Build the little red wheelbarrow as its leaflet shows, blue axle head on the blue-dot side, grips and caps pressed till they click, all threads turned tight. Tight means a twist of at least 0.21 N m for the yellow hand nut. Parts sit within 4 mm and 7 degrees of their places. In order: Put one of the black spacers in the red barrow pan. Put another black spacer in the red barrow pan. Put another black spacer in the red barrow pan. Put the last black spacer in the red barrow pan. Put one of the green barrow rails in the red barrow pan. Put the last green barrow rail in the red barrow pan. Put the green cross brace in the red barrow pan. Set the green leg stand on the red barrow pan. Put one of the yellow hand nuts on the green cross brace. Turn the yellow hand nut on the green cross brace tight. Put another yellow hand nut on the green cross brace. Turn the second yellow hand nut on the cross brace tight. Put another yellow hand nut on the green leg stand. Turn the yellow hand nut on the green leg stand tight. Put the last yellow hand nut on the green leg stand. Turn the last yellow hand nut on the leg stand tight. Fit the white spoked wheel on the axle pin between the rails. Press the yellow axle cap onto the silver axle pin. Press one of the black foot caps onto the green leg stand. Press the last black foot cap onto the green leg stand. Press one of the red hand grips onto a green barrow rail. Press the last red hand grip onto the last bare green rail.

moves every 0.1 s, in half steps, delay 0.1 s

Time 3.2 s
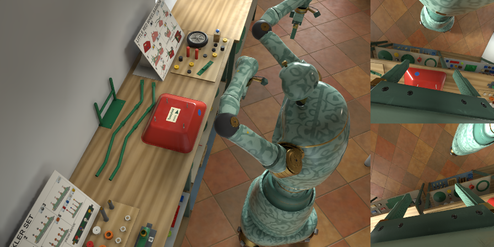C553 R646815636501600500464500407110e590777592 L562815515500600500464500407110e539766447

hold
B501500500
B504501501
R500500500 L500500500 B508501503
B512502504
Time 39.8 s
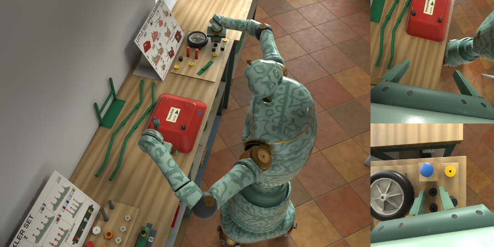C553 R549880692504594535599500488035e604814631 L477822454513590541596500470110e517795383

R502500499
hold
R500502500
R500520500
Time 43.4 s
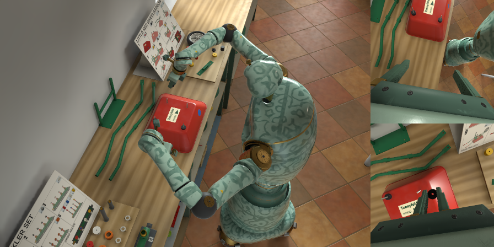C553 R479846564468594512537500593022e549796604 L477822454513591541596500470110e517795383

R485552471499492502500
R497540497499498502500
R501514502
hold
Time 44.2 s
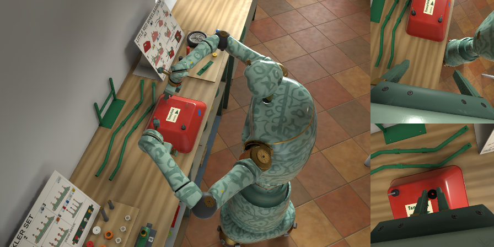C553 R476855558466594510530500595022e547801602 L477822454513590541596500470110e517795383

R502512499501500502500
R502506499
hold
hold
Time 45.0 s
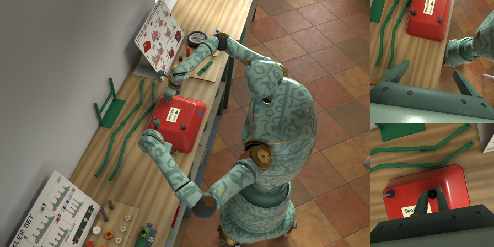C553 R476861558466593511530500595022e546805602 L477822454513590541596500470110e517795383

R500528500
R502516499
R502504499500500500513
R502500499
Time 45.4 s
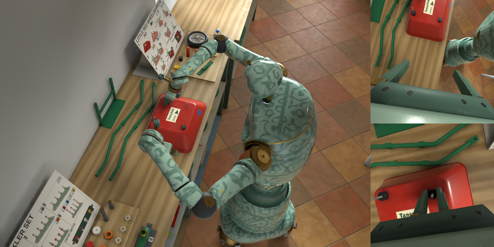C553 R476865558466593510530500595034e546807602 L477822454513590541596500470110e517795383

hold
hold
R502492499
R502460499
R504426507
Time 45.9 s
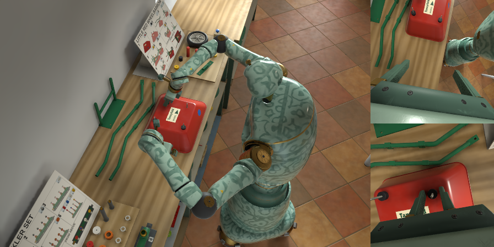C553 R476864558466593510530500595035e546805602 L477822454513590541596500470110e517795383

R521422536499504498500
R539440570497510497500
R552472593497514497500
R558498606496514495500
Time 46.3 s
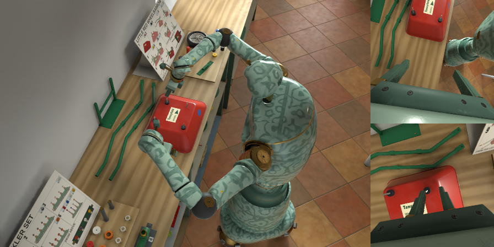C553 R481849568467594511534501594035e556799611 L477822454513590541596500470110e517795383

R560514610496514495500
R561518609496516495500e585506554
R561522607498516494500e584506546
R561520609498516494500e583516540
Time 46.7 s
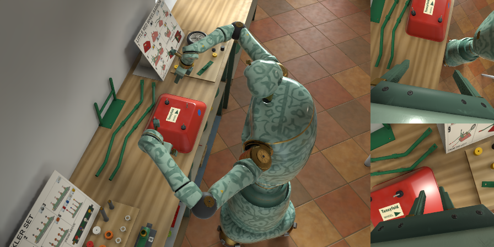C553 R494852591471595511544503590035e574801623 L477822454513590541596500470110e517795383

R561520607498516494500e579520533
R561520607498516494500
R561518607499516496500
R561520607499516496500
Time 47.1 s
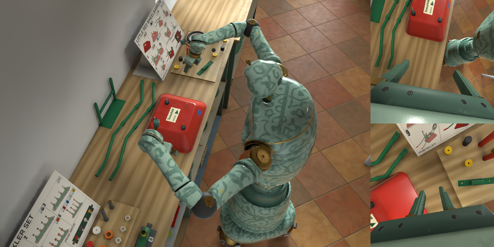C553 R507857614476596513555503584035e592805629 L477822454513590541596500470110e517795383

R561520607499514496500
R559520608498514494500
R559518608498516494500
R560518605499516496500
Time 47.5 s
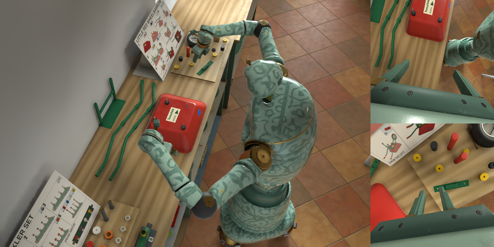C553 R520861637480597513563502577035e605809631 L477822454513590541596500470110e517795383

R560518605499516496500
R558518606499516496500
R558520606501516496500
R558524606501516496500
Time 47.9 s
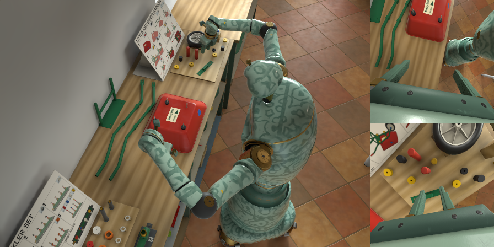C553 R533866660485598514572502569035e611811631 L477822454513590541596500470110e517795383

R554534599501514498500
R546546586501512498500e490502501
R528556552
R510554520502502499500
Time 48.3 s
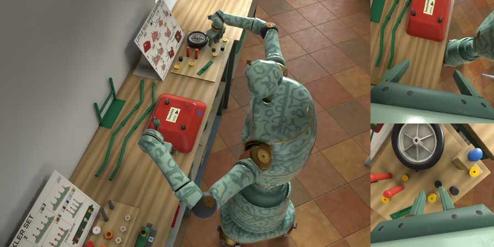C553 R545874680489598514578500562035e609812631 L477821454512590541596500470110e517795383

R501536502
hold
hold
hold
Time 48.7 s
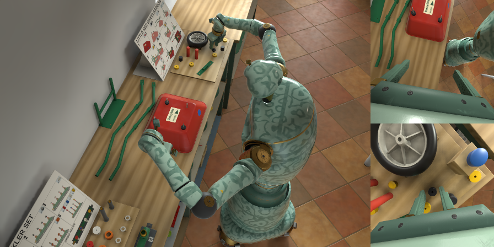C553 R545881681489598515578499562035e609813631 L477822454513590541596500470110e517795383

hold
hold
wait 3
R499522498498502501500
R501540498
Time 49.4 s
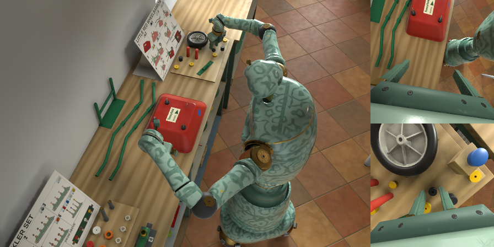C553 R545882681489598515579500562035e608814631 L477822454513590541596500470110e517795383

R501530498
R502508499501500502466
hold
hold
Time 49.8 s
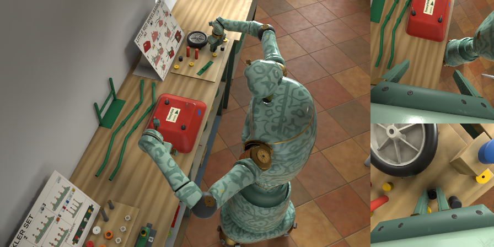C553 R545886681488598515579500561021e608815631 L477822454513590541596500470110e517795383

hold
R499492498
R499456498
R497420490500498500500
R487410456499494498500
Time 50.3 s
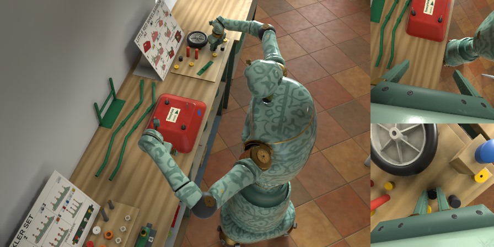C553 R545880680488598515579501561022e610813631 L477822455513590541596500470110e517795383

R476420419499490498500
R467442395499486498500
R463460382498484499500
R459470375498484499500
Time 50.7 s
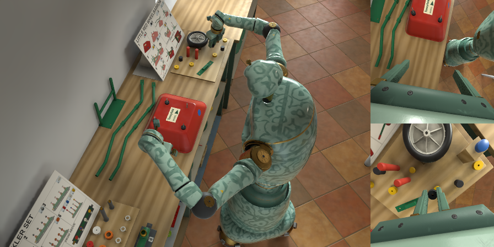C553 R539865663487598514574500568022e614811631 L477822454513590541596500470110e517795383

R461474374498484499500
R461476374498482499500e474482504
R461476376498482501500
R461474374498484501500
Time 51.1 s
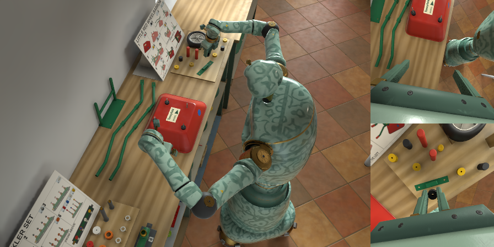C553 R530860636486598512565500576022e609808631 L477822454513590541596500470110e517795383

R462476371498484499500
R461476374498482499500
R461476374498482501500
R461474374498482501500
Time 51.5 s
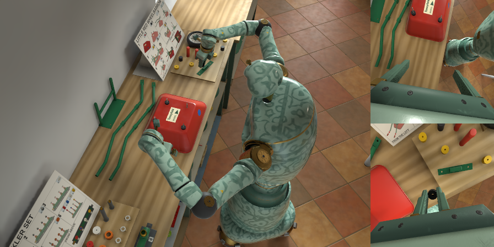C553 R521855610485598510555500583022e595804630 L477822454513590541596500470110e517795383

R461474374498484501500e409472475
R461476374498484501500e404470466
R461476374500482500500
R461476374498482501500
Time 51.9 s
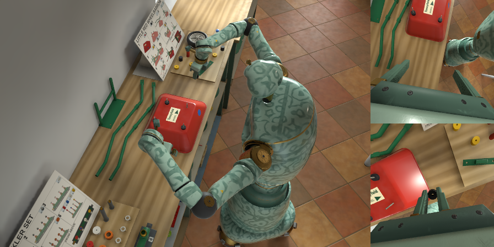C553 R512849583483598508545500589022e575798623 L477822454513591541596500470110e517795383

R461478374498482501500
R461488376498484501500
R464504384499484502500
R477532423
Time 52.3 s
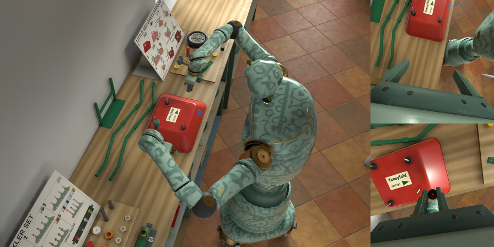C553 R503846557483598506534500594022e555795609 L477822454513591541596500470110e517795383

R492554467498496501500
R500540492
hold
R501500498
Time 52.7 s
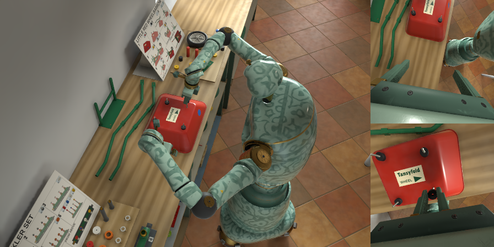C553 R501854550482598505531501595022e552799607 L477822455513591541596500470110e517795383

R502500499
hold
hold
hold
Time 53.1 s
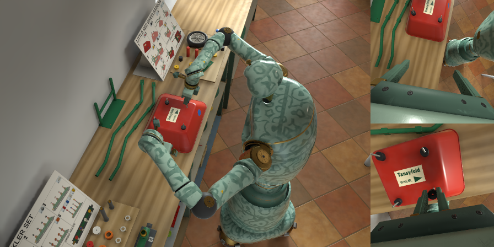C553 R501854550482598505530501595022e552799607 L477822454513590541596500470110e517795383

hold
R502500501
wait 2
R500498500
R500502500
R501510498502498501500
